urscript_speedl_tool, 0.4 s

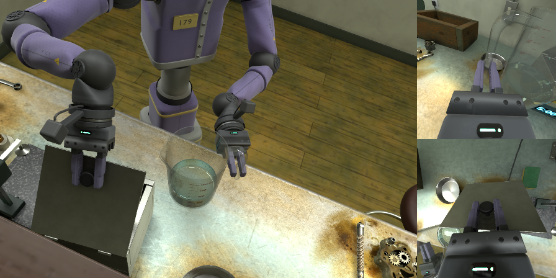R -124 527 285, -2 75 -66, -99 9 14, 25. L 153 613 377, 12 1 -99, -99 -4 -12, 10. Camera 802, 12 80 59, 99 -15 0

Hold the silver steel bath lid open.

speedl(in_tool([0.086, 0.003, 0.025, 0.01, -0.63, 0.09]), a=5) # right
rq_move(255) # right
speedl(in_tool([0.001, 0.000, 0.001, 0.00, 0.02, -0.01]), a=5) # left
rq_move(255) # left
